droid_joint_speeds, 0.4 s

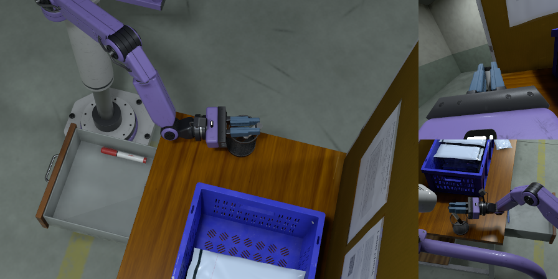R joints -3 -55 69 82 135 77 26, 313 587 1005, -22 97 14, 97 24 -10, 15. Camera 1016 583 2430, -41 -6 -91, -24 97 4

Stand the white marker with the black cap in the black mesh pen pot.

[-0.03, 0.04, 0.17, -0.08, 0.00, 0.08, -0.07, 0.68]
